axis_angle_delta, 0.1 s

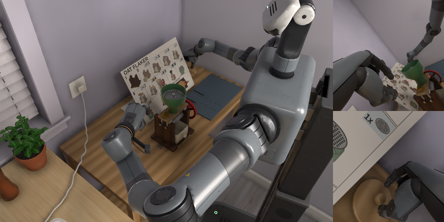R 572 -645 56, 2 -15 -99, 97 -24 6, 25, tips 17 17 123, 26 75 125, 6 44 75, -13 40 67. L 448 110 340, 12 -63 -77, -15 76 -64, 11, tips 17 -27 123, 25 -66 125, 6 -44 75, -13 -40 67. Base. Camera 57 745 1090, 31 -65 -69, -90 -43 0

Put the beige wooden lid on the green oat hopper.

right position: 0.1 -0.3 -1.6; rotation: -0.88 -0.45 -0.15 0.3; gripper: 2.5; thumb: 0.0 0.0 0.0; index: 0.0 0.0 0.0; middle: 0.0 -0.1 0.0; ring: 0.0 0.0 0.0
left position: 0.0 0.0 0.0; gripper: 1.1; thumb: 0.0 0.0 0.0; index: 0.0 0.0 -0.1; middle: 0.0 0.0 0.0; ring: 0.0 0.0 0.0
base: 0.0 0.0 0.0
